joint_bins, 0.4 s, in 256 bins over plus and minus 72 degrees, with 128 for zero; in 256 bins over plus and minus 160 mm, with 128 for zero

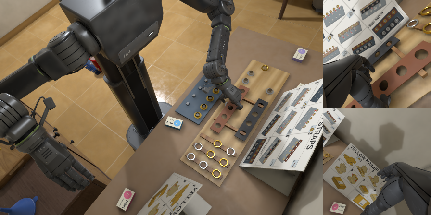R joints -66 66 95 135 88 -81 22, 330 -411 1195, 0 0 -100, 100 0 0, 81, tips 13 -10 103, 18 89 104, 3 90 105, -11 90 102, -24 88 86. L joints 25 45 -68 113 4 -69 76, 425 161 827, -1 0 -100, -100 -8 1, 35, tips 12 -7 93, 12 -72 94, 6 -37 62, -8 -34 55, -18 -33 50. Torso joints 820. Base. Camera 653 -322 1690, -46 28 -84, 72 67 -17

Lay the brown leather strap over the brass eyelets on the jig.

128 128 128 128 128 128 128 255 128 128 128 128 128 128 128 128 128 128 128 128 128 128 128 127 127 128 125 127 129 129 112 128 128 128 128 128 128 128 128 128 128 128 128 128 128 128 128 128 128 128
